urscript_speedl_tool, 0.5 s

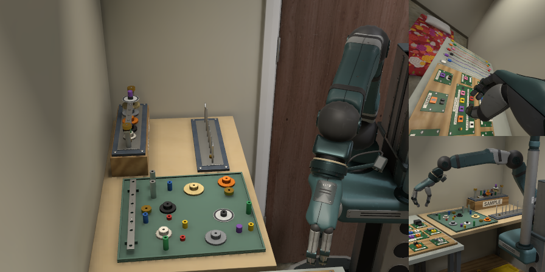R 211 619 668, 0 100 0, -40 0 -92, 25, tips 15 26 124, 24 65 125, 6 67 125. Base. Camera 1641, 0 49 87, 100 0 0

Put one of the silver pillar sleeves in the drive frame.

speedl(in_tool([-0.001, -0.001, 0.001, 0.00, 0.01, 0.00]), a=5)
rq_move(192)
set_thumb([0.000, -0.006, 0.002])
set_index([0.000, 0.007, 0.002])
set_middle([0.000, 0.002, 0.002])
set_base([-0.061, 0.008, -0.503])
